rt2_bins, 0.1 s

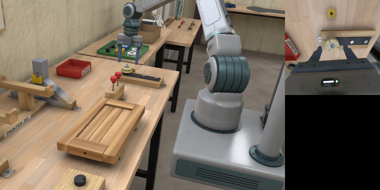R 475 -360 91, -1 15 -99, -100 -5 0, 72. Base. Camera 133 819 514, 19 -88 -44, -96 -25 8

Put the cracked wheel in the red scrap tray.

0 129 128 121 133 129 115 88 128 128 128
